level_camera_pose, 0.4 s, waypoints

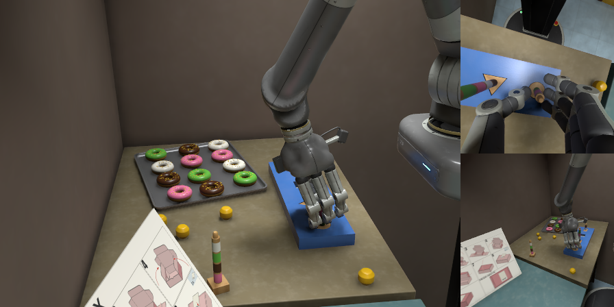R 173 567 971, 29 96 -2, 26 -10 -96, 23, tips 0 -24 176, 30 21 178, 0 23 179, -30 21 178. Camera 629, -1 40 91, 100 3 0
R543642493529596498526490404023t500500500i500500500m500500500r500500500

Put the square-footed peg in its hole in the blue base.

R543640493529596498526490404025t500499500i500502500r500502500
